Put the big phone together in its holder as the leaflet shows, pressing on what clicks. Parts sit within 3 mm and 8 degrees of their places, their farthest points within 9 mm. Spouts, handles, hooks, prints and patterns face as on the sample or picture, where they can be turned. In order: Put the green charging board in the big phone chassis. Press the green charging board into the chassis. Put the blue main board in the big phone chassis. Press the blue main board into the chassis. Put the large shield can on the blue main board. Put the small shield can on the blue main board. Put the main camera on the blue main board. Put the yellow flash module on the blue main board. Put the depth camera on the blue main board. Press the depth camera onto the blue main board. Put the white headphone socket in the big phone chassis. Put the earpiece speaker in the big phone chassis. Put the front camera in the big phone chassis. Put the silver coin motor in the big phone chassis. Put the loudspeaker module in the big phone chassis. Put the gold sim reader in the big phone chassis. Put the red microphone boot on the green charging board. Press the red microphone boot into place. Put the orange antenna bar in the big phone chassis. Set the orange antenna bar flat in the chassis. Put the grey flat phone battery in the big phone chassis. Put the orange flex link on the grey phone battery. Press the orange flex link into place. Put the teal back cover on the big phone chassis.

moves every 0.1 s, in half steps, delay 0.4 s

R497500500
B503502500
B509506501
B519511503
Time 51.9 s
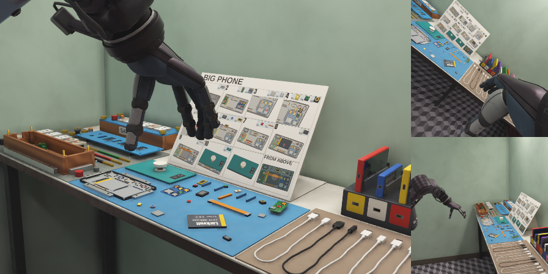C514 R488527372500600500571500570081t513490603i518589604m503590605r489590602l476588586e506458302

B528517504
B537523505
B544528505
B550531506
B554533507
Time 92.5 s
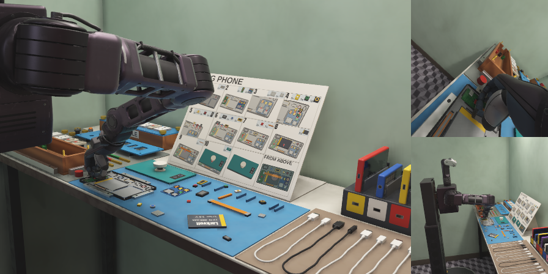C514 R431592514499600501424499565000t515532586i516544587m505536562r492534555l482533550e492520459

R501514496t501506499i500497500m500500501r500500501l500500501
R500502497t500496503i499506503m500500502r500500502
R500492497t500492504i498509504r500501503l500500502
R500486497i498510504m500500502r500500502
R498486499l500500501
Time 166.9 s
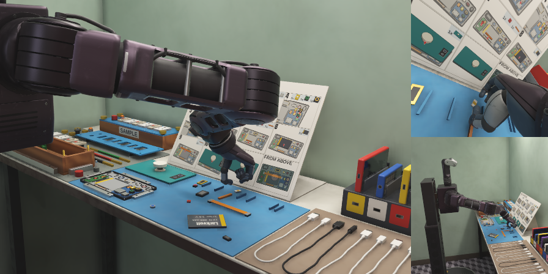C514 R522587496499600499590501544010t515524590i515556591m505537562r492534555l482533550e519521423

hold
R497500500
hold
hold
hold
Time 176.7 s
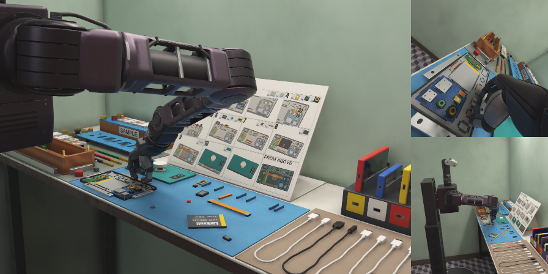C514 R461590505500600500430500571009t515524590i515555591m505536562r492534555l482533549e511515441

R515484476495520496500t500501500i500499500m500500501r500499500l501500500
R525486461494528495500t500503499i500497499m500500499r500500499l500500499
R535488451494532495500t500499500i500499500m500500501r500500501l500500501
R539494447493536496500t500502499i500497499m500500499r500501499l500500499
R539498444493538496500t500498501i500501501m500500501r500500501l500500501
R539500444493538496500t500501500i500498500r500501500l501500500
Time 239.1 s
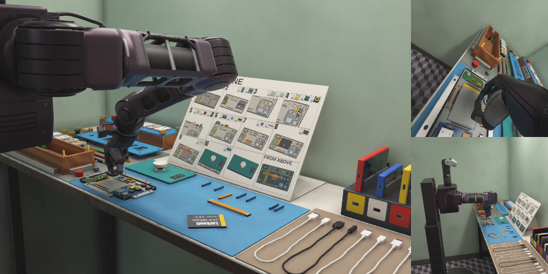C514 R443586507505600494440508580000t515530590i516548591m505537554r491535548l482535544e503511451

R490512502
R496508502
hold
R498502499
hold
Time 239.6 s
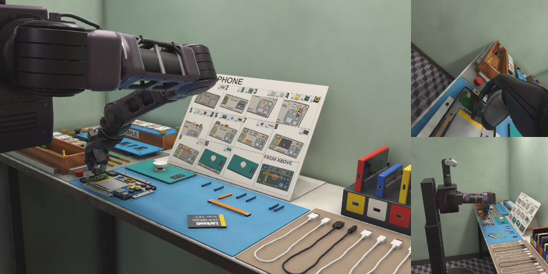C514 R431589514500600500427500569000t515530590i516548591m505537554r491535548l482535544e493515459

hold
hold
R501502498500498500500
R500504497500496500500
R500506497
R498506499
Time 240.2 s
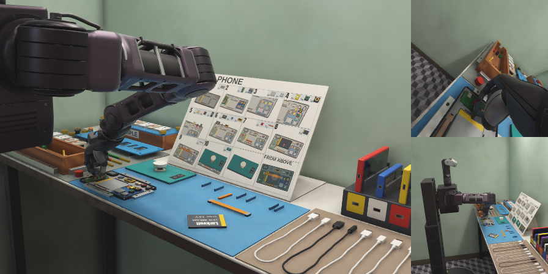C514 R431590514500600500427500569000t515530590i516548591m505537554r491535548l482535544e493516459

hold
R498504499
hold
hold
Rt500503499i500497500
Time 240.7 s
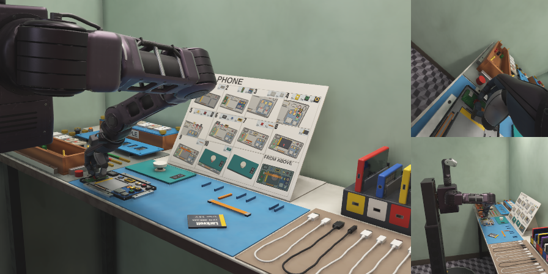C514 R432591513500600500426500567000t515530590i516548591m505537554r491535548l482535544e493516459

Rt500501500i500499500
Rt500499500i500501500
Rt500497500i500503500
hold
hold
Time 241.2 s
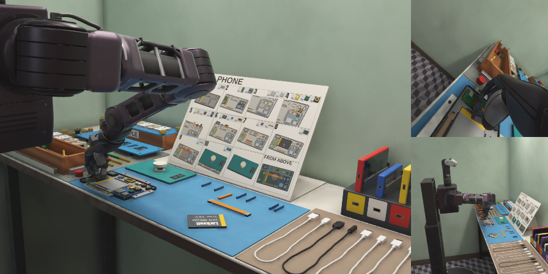C514 R431591513500600500426500567000t514531590i515548591m505537554r491535548l482535544e493517459

Rm500499503r500500502l500499502
R499496502m500500505
R499492502m500500505r500499505
R498490499m500500505l501498503
R498490499r500499504l501499503
Rr500500502l501499502
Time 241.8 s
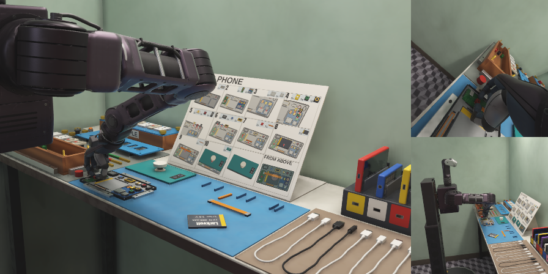C514 R432592513500600500426500567004t514528590i515551591m505537555r491535549l482535544e493517459

Rm500500501r500500502l500500502
Rm500500501
R498498499
hold
hold
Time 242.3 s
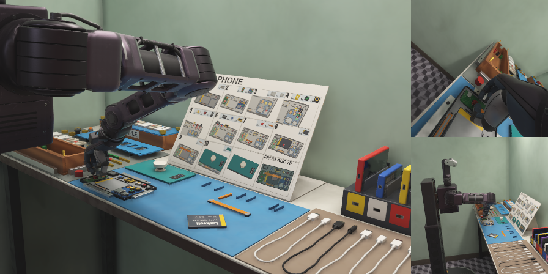C514 R432590514500600500426500567004t514527590i515551592m505537561r491534554l482533548e493516459

R492500504503500505500
R485498509506500508500
R485498509508500509500
R488500508506500508500
R493504505505500504500
R496506502
R498508499
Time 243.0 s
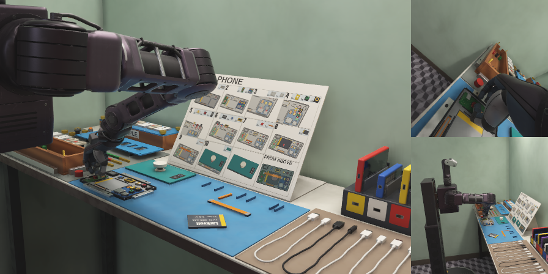C514 R430589514497600502426496567004t514527590i515551592m505537562r491534555l482533550e493517459

R498512499
R498516499t500499501
R498522499
R497528500i500501500
R497532500t501497504
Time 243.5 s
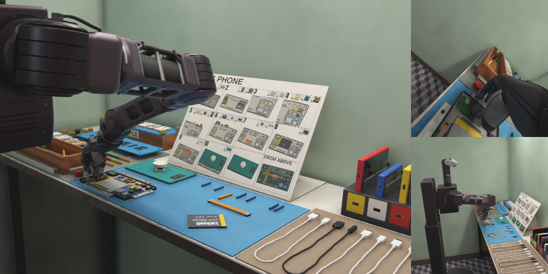C514 R429590516494600506426491567004t514528590i515551592m505537562r491534555l482533550e493520458

R497532500
Rt501496507i499500501
R499518502t501495508
R499504502i499500502
R499492502t501494508e503488500
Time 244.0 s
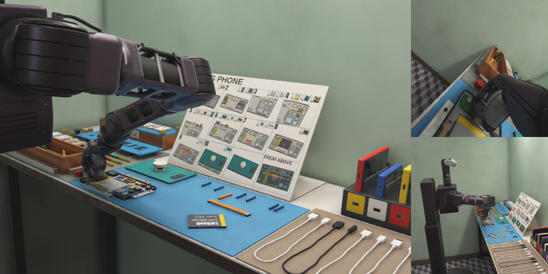C514 R429592515493600507426491567003t514529586i515552591m505537562r491534555l482533550e493521458

R497486500t501494507
R498484499
R498486499i500500499
Rt500502498
Rt499504496
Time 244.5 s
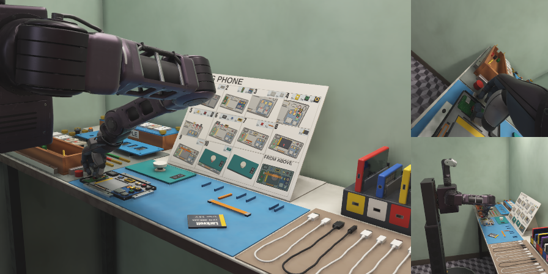C514 R429591516494600506426492567004t515528591i515552592m505537562r491534555l482533550e493519458

Rt499504496
hold
hold
R508494496498504499500t500493499i499507500
R516490493497510497500t499483501i498517500
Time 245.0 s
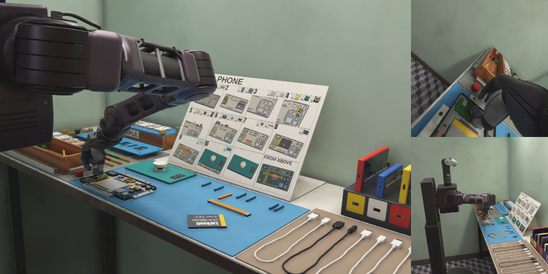C514 R428588516494600506426491567007t515525593i515552592m505537562r491534555l482533550e494518458

R533490488495520496500t498483502
R548494485495528493500t498489500
R559496482492534494500
R563496480492536494500
R565498478492538494500
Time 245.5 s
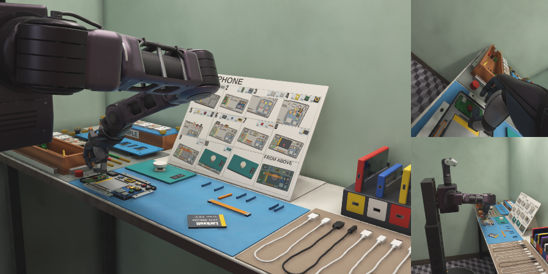C514 R431587515495600505430493571021t514516592i513563592m505537562r491534555l482533550e495517457

R565498478491538495500
R565498478491536495500e530494467
R566498479493536496500t501500500e528494466
R566498479494538498500e528496463
R567498478493538499500
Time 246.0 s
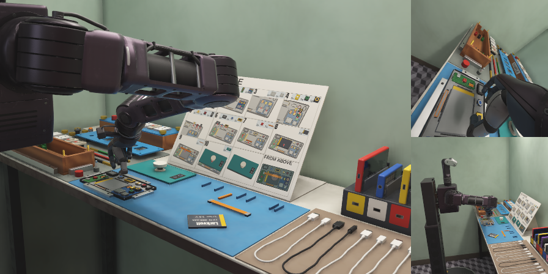C514 R448586510501600499455502590031t512509591i513569592m505537562r491534555l482533550e504519448

R567500478494538498500
R567500478496538499500
R566500477497538500500
R567500478498538499500
R567500478501538498500
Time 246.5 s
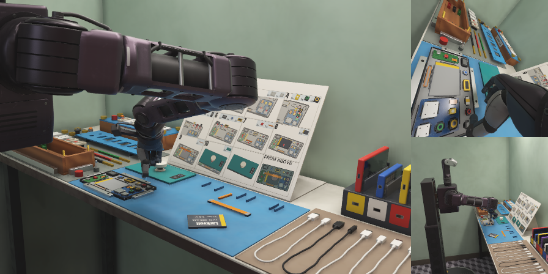C514 R466585504500600492488508599031t513510591i513569592m505537562r491534555l482533550e512518438

R566500477501538498500e517500460
R566502477501538498500e515498463
R567502478504538498500e513502462
R567502478505538497500e511504465
R566500477505538497500
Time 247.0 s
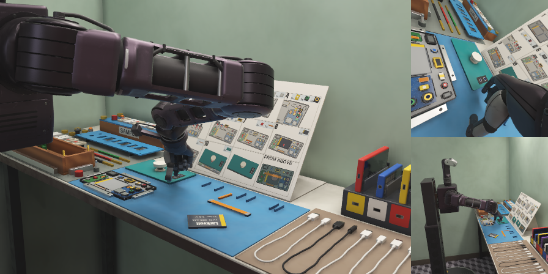C514 R484586497497600491523509597031t513510591i513569592m505537562r491534555l482533550e518519427

R563500477504538495500
R562502478504536495500
R557504482505532494500
R546504486504526495500
R530506489503518497500
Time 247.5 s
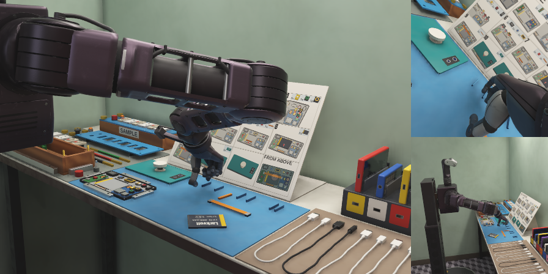C514 R502586492497600496555505584031t513510591i513569592m505537562r491534555l482533550e521520417

R516508493503512497500
R507506498
R500504500
R497502500
R497502500
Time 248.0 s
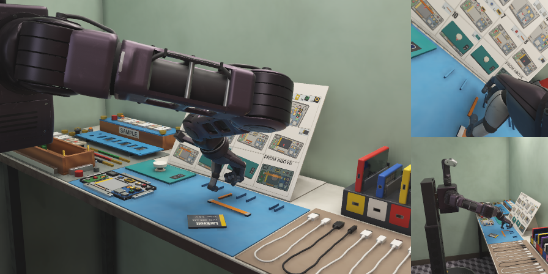C514 R515588487499600500573501568031t513510591i513569592m505537562r491534555l482533550e522522412

hold
hold
hold
R498504499
R498508499
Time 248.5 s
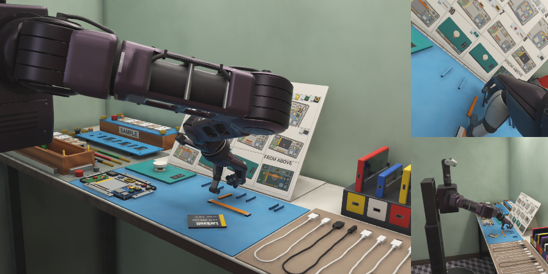C514 R515589487500600500574500567031t513510591i513569592m505537562r491534555l482533550e522523411

R497512500
R497512500
R497510500
R497506500
R497504500
hold
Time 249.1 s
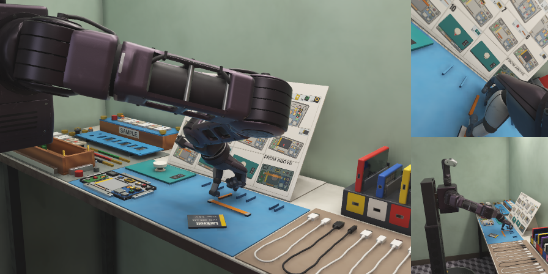C514 R515591487500600500574500567031t513510591i513569592m505537562r491534555l482533550e522524411

hold
R497500500
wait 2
Rt500503500i501496500
Rt500504499
Ri500495500
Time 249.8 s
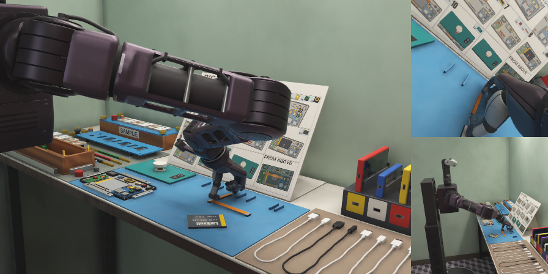C514 R515592487500600500574500567031t513510591i513569592m505537562r491534555l482533550e521525412

Rt500505500i500495500
Rt500501500i500499500
Rt500502500i500498499m500500499r500500499
Rt500504499i500496499m500500497r500500497l501500498
hold
Ri501495499m500500497
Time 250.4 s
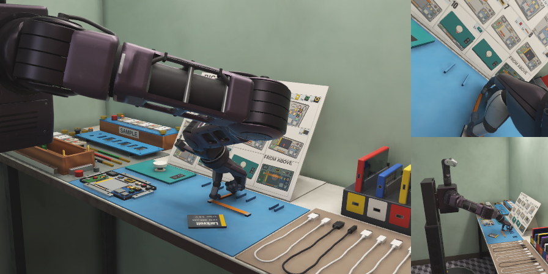C514 R515592487500600500574500567025t513513590i513564592m505537562r491534555l482533550e521525412

Rm500500497r500500498l501500498
Rr500500498
R500498500m500500497r500500498l500500498
R498484499e503484503
R494468501500498500500m500500498r500501498l500501498
R478462505497486503500
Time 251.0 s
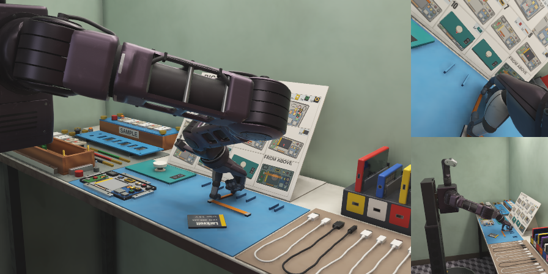C514 R515592487500600500574500567025t513513591i514564591m505537558r492534552l483533547e521525412

R459470505493472505500
R444480508492464506500
R438488509492462506500m500501499r500501499l500501499
R436494509493462505500
R434498511493460505500
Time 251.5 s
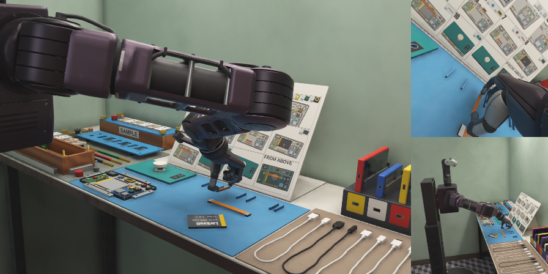C514 R513586488499600499569502572025t513513591i514564591m505537555r492534549l482534544e522521412

R434498511493460505500e494486529
R433498509493462502500
R434498508494462501500
R434498508496460502500
R433498509499460502500
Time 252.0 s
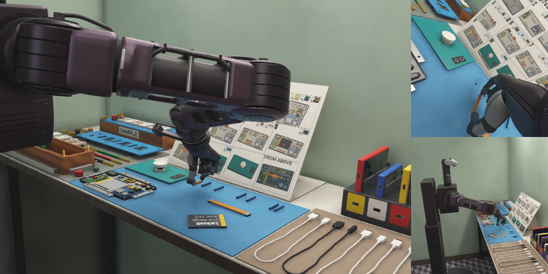C514 R496584490496600491540510591025t513513591i514564591m505538554r492535549l482534544e522518415

R433498509500460500500
R431500508500460500500
R431500508500460500500
R431500508502460501500
R433500509504460501500e482492537
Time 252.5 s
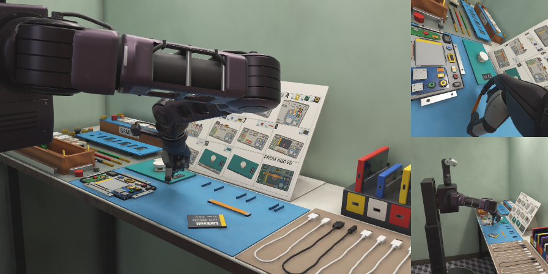C514 R480584492499599487505513599025t513513591i514564591m505538554r492535549l482535544e519516424

R434500508504462501500
R434500508506462502500
R434500508506460505500
R434502508506460505500
R434504508506462505500
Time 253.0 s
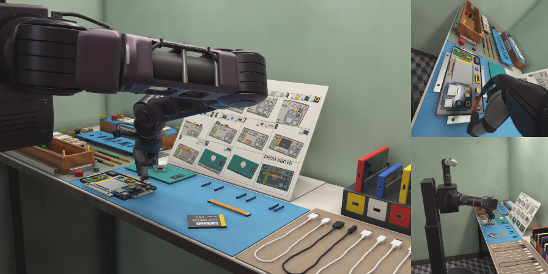C514 R462584494504599489469512594025t513513591i514564591m505538554r492535549l482535544e515516433

R435506506508464506500
R445510507506468505500
R455514504506472505500
R472520503505480504500
R487522500502490501500
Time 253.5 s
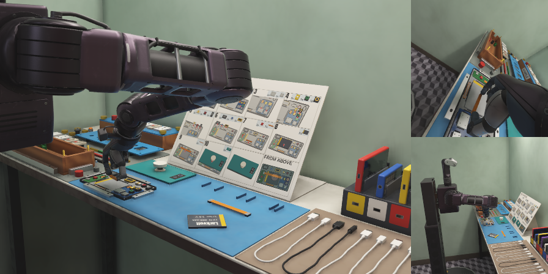C514 R445585497503600496438505578025t513513591i514564591m505538554r492535549l482535544e509516443

R496516499500496500500
R498508499
hold
R499502502
hold
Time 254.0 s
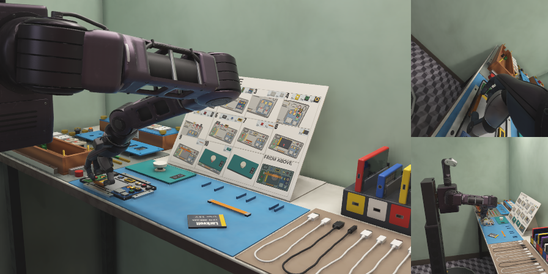C514 R437590498500600500425500566025t513513591i514564591m505538554r492535549l482535544e505518448

hold
hold
Rt501505499i500496499
R499500502
R500500503502498501500
R500502500
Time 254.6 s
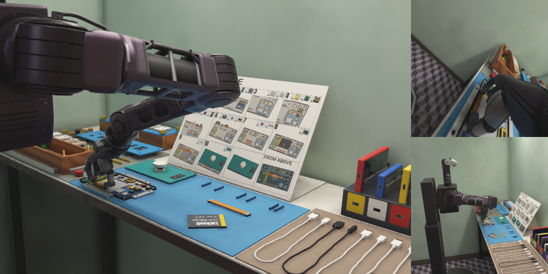C514 R437590498500600500424500565025t513513591i514564591m505538554r492535549l482535544e504519448

R498504499500500500500
R498504499
R497504500
hold
hold
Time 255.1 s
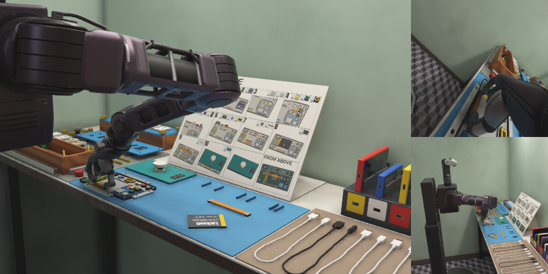C514 R438591498500600500424499565025t514514591i513564592m505538554r492535549l482535544e505519448

hold
R497498500500498500500
R497496500500496500500
R497498500500492500500
R497500500500490500500
R497502500500492500500e497500503
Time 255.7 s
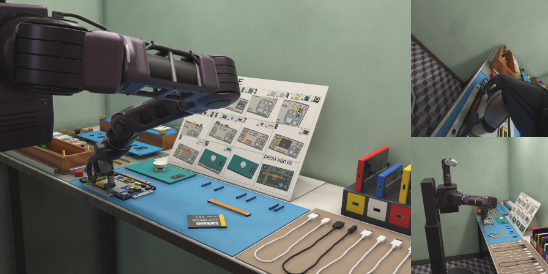C514 R438591498500600500424500565025t514514591i513564591m505538554r492535549l482535544e504519448

Re498512499
hold
R499504502i501495500
Rt499504499i500496500
R498504499m500500501
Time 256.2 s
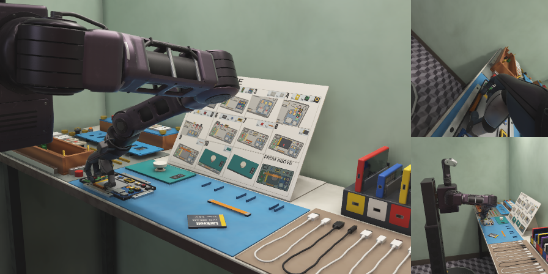C514 R437591498499600500420499560025t514514591i513564591m505538554r492535549l482535544e504517449

Rt499505499
hold
hold
Rt501504499i501495499m500500499
Rt501502500
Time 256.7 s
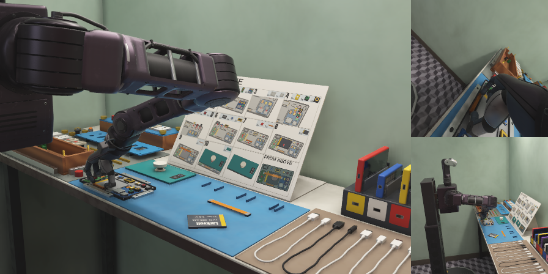C514 R437591498499600501420499560025t514514591i513564591m505538554r492535549l482535544e504518449

Rt501500500i500499499m500499501r500500501l500500501
Rt501496500i500503500m500499505l500499503
Rt499493501i499506501m500499507r500499505l501498506
Rt499493501i499506501m500500506r500500504
Rt500494501m500500504
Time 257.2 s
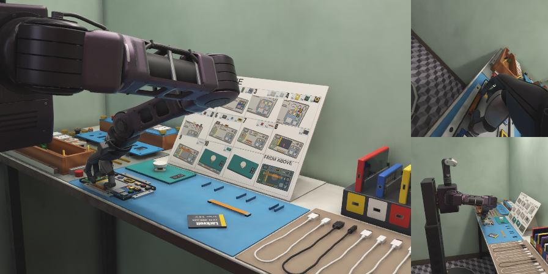C514 R437591499499600500420499560020t512518590i514562591m505538554r492535549l482535544e504519449

Rt502498500r500500502l500500501
hold
hold
R497498500r500499501
R497496500
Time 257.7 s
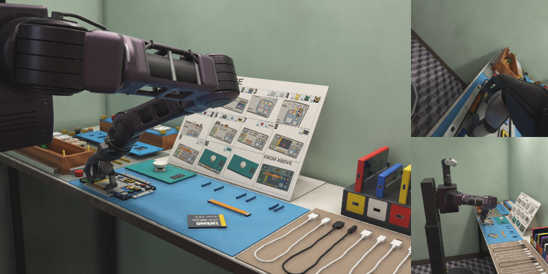C514 R437592498499600500420499560029t511511591i513568592m505537562r492535553l483532549e504519449

R497494500
R500494500
R500496500
hold
R497498500
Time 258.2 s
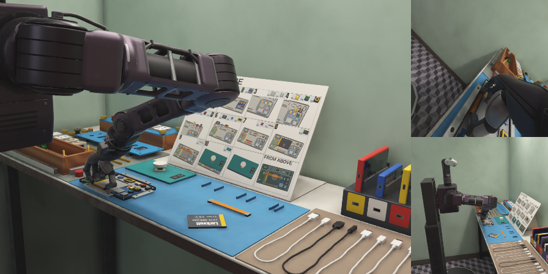C514 R437591498499600500420499560030t513510591i513568592m505536562r492534555l482532550e504518449

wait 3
R498498499497502500500t499499500i500502500
R498496499495504503500
R499494502489506507500i500501500
R500494503487508510500
R500494503487510510500
